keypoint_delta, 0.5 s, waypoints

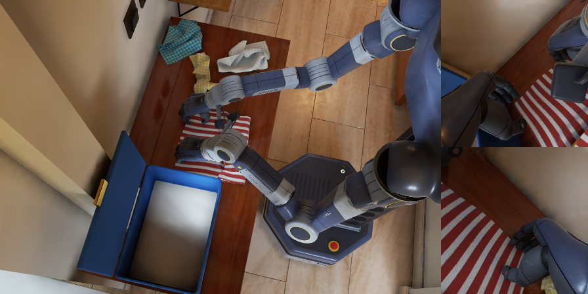R -61 1218 588, 0 100 0, -100 0 9, 38, tips 15 20 124, 21 73 125, 5 73 125, -13 73 122, -27 76 109. L -54 1129 427, 1 100 0, 93 -1 -36, 39, tips 15 -20 124, 21 -74 125, 4 -74 125, -13 -75 122, -28 -77 109. Base. Camera 1233, 2 93 37, 100 -2 0

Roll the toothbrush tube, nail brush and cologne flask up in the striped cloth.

R507504500486500502518500498t500508500i500491500m499492500r500488500l500491500 L500500499504500500496500502t500500500i500500500m500500500r500500500l500500500 B500500500
